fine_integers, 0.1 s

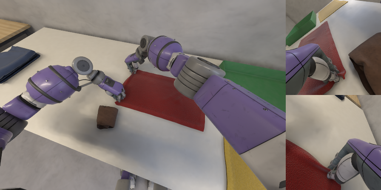R 622 111 16, -1 -4 -100, 36 93 -4, 0, tips 15 35 124, 21 51 126, 4 49 126, -13 47 122. L 413 159 18, 0 -4 -100, 14 99 -4, 0, tips 15 -39 126, 22 -53 126, 4 -54 127, -13 -47 122. Base. Head 5 58. Camera 159 6 483, 53 5 -85, 9 -100 0
62211,11084,1582,-5682,-30821,594,0,1492,3490,12435,2090,5097,12568,365,4866,12594,-1278,4729,12183,41298,15886,1799,2194,31263,-637,0,1522,-3926,12627,2166,-5292,12642,428,-5383,12710,-1268,-4750,12187,0,0,0,883,10119

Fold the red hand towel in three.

62254,11058,1358,-5670,-30826,590,0,2127,7618,10185,1812,2697,11282,549,3440,11773,-1267,4706,12160,41151,15920,1378,2202,31336,-593,0,2135,-8822,9964,1798,-2380,11157,515,-3695,11813,-1264,-4805,12177,-10,4,-1,893,10115
